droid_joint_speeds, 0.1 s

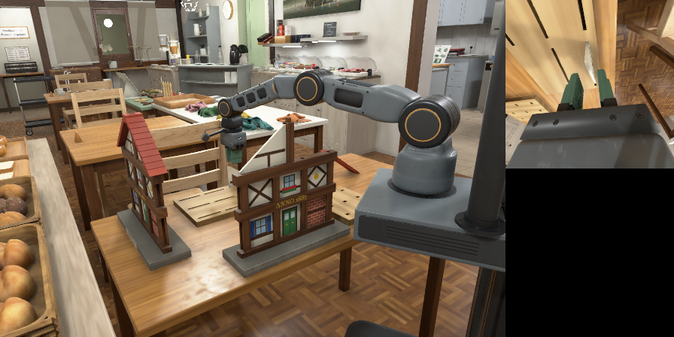R joints 11 71 39 0 70 -72, 685 -120 125, 1 0 -100, 87 -49 0, 26. Torso joints 515. Base. Camera 25 930 521, 46 -82 -33, -88 -47 -4

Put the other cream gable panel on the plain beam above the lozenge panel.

[0.00, 0.18, -0.05, 0.00, -0.13, 0.00, 0.72, 0.000, 0.000, 0.000, 0.00]
